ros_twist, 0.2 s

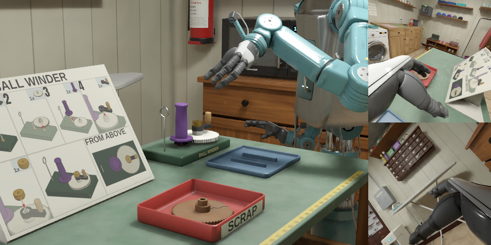R 220 -386 745, 89 46 5, 42 -86 29, 96, tips 15 -12 123, 21 106 124, 4 106 125. L 484 477 1082, 79 9 -61, 11 -99 0, 90, tips 15 6 124, 21 -99 125, 5 -99 125. Base. Camera 612 1784 1270, -4 -97 -22, -100 5 0

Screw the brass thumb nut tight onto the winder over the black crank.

finished: true
